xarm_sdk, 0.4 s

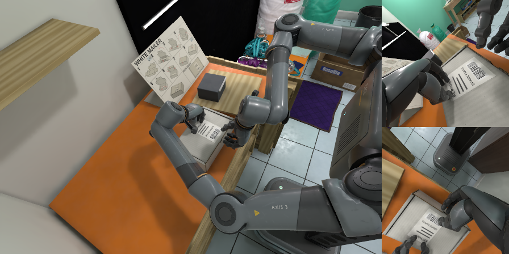R 458 59 979, 79 -5 -61, -61 9 -79, 20, tips 17 29 123, 25 65 125, 6 65 125, -14 65 121. L 599 51 955, 5 -5 -100, 8 100 -4, 22, tips 17 -28 123, 25 -67 125, 6 -67 125, -14 -68 121. Camera 290 452 1641, 38 -44 -81, -86 -48 -14
right.set_servo_cartesian([458.2, 58.6, 978.9, -127.8, 2.5, -95.5])
right.set_gripper_position(174)
right.move_thumb(16.8, 28.9, 123.4)
right.move_index(25.1, 65.0, 124.7)
right.move_middle(5.6, 65.2, 124.7)
right.move_ring(-14.2, 65.5, 120.6)
left.set_servo_cartesian([598.6, 51.4, 954.7, -177.5, 3.4, 175.8])
left.set_gripper_position(197)
left.move_thumb(16.8, -28.1, 123.4)
left.move_index(25.3, -66.8, 124.9)
left.move_middle(5.6, -67.0, 124.7)
left.move_ring(-14.4, -67.6, 120.5)

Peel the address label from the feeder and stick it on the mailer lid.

right.set_servo_cartesian([436.2, 57.3, 977.8, -127.9, 0.0, -94.5])
right.set_gripper_position(171)
right.move_thumb(16.8, 29.0, 123.4)
right.move_index(25.1, 65.1, 124.7)
right.move_middle(5.6, 65.6, 124.6)
right.move_ring(-14.0, 65.6, 120.6)
left.set_servo_cartesian([599.4, 52.7, 947.4, -177.3, 3.2, 175.8])
left.set_gripper_position(251)
left.move_thumb(16.8, -22.1, 124.4)
left.move_index(25.8, -66.8, 124.9)
left.move_ring(-14.9, -67.6, 120.5)
